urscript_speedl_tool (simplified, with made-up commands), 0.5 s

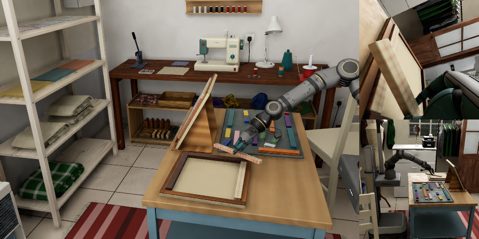R 211 633 1108, -44 89 13, -68 -23 -70, 10, tips 13 23 104, 13 54 105, 6 38 53. Base. Camera 702, -1 40 92, 100 3 0

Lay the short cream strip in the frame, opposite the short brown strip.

speedl(in_tool([0.033, 0.232, 0.051, -0.29, 0.13, -0.39]), a=5)
rq_move(255)
set_thumb([0.000, 0.000, 0.000])
set_index([0.000, 0.000, 0.000])
set_middle([0.000, 0.000, 0.000])
set_base([0.000, 0.000, 0.000])
